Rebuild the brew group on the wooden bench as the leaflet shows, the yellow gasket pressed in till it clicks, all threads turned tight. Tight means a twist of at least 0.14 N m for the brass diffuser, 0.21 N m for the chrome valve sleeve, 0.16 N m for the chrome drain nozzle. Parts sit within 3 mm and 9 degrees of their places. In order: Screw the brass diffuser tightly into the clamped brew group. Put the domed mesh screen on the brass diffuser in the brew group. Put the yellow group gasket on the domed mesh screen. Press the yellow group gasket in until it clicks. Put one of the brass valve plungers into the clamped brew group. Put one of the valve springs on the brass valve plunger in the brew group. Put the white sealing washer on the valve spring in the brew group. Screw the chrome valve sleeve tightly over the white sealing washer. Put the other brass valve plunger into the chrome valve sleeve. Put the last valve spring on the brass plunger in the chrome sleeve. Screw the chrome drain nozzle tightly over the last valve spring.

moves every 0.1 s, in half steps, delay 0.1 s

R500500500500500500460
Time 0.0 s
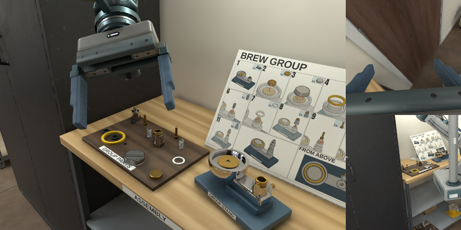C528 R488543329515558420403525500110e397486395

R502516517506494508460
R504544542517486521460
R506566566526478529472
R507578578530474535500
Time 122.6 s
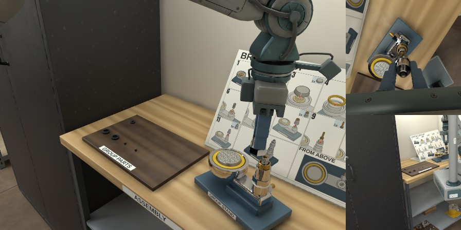C528 R544574363500600500479500402025e459494354

hold
R513504499
R523510498
R521514497500498500500
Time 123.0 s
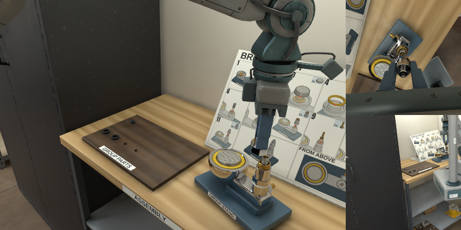C528 R546574363500600500479500402025e460494354

R513512497
R504514499
R500520500
R500520500
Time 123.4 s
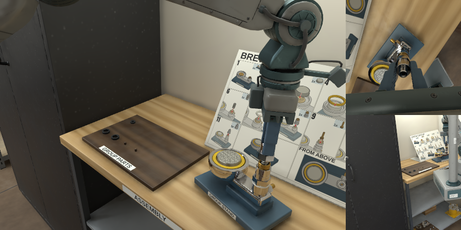C528 R548577363500600500480500402025e463498353

R500516500
R500514500
R500514500
R500508500
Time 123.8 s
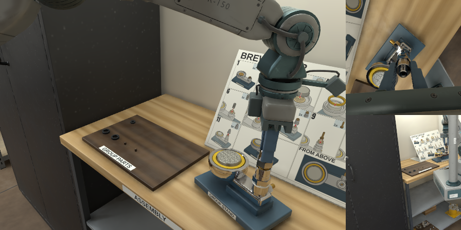C528 R548581363500600500480500402025e464499353

hold
hold
R500504500500550500500
R500502500500598500500
R500502500498618500500e495512530
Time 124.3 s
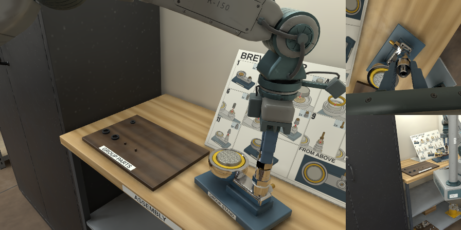C528 R548581363500600500467500406025e464500354

R500502500498620500500
R500502500498620500500
R500502500498620500500
R500502500498620500500e495514528
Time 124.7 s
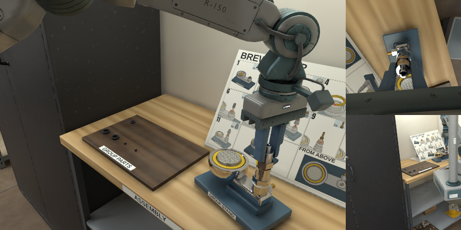C528 R548581363500600500407500464025e463502359

R500502500498618500500
R500502500498618500500
R500502500499620498500
R502500500499620498500e496518526
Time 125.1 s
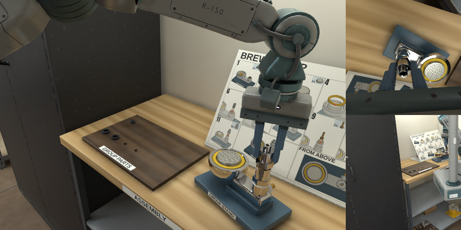C528 R548581363500600500412499548025e462504364

R502500500498618500500
R502500500498618500500
R502500500499620498500
R502500500499620498500e497516522
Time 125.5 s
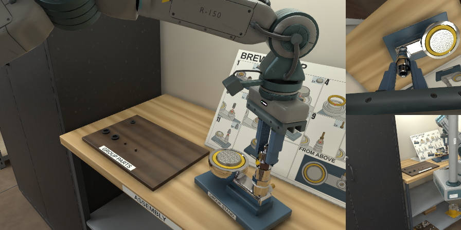C528 R548582363499600500480500598025e462508368

R502500500499618498500
R502500500498618500500
R502500500498620500500e500520516
R502500500498620500500
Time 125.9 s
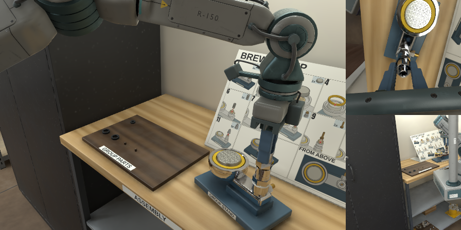C528 R548582363500600500562500578025e462511371

R502500500498620500500
R502500500500618498500e500520515
R500500500500618498500
R500500500498620500500
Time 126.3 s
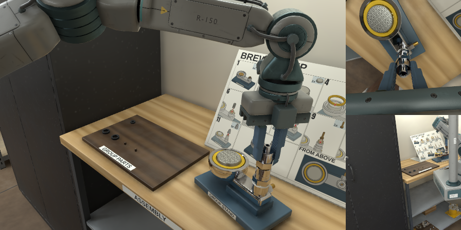C528 R548582363500600500600500502025e462515374

R500500500498612500510
R500500500498570500500
R500500500500526498500
hold
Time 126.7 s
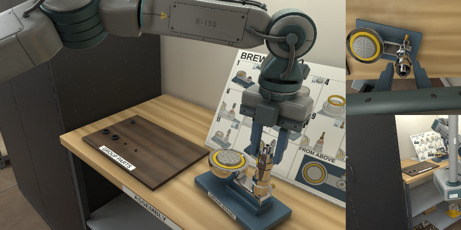C528 R548582363500600500576500435035e462517376

R500500500500492500500e501506502
R500500500500452502500e502502499
R500500500500408500500
R500498498500386500500
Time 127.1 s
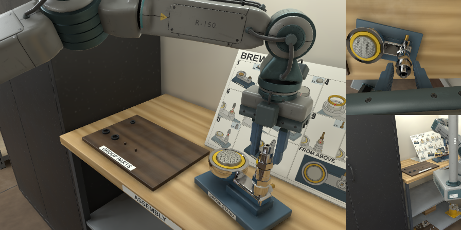C528 R548582363500600500583500444035e462518376

R499500498500380500500e501486490
R500500500500380500500
R500500500500382502500
R500498500500382502500
